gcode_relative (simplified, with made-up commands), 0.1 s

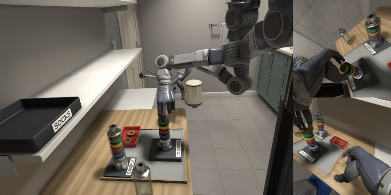R 378 -266 179, -8 42 -91, 98 20 0, 45, tips 15 6 125, 15 87 125, 6 44 74, -10 40 66, -21 39 59. L 429 -25 205, 0 0 -100, 4 -100 0, 39, tips 15 -20 124, 24 -74 126, 6 -73 125, -10 -41 66, -21 -39 60. Base. Camera 346 735 632, 18 -90 -40, -98 -15 -10

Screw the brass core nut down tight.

T1 G91 G1 X0.0 Y0.0 Z0.0 A0.0 B0.0 C0.0 S44.1
T2 G91 G1 X0.6 Y0.4 Z0.3 A-0.1 B0.0 C12.1 S39.6
